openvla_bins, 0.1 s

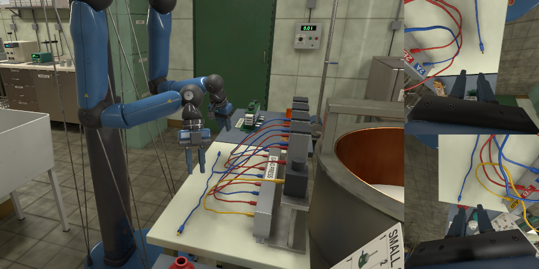R -18 107 877, 7 100 0, 98 -7 17, 27. L 101 -34 1272, 24 74 62, -80 -22 57, 27. Base. Camera 584, 0 -93 -37

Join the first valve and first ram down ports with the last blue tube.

120 140 116 126 142 133 73 124 136 131 127 115 123 73 128 128 128
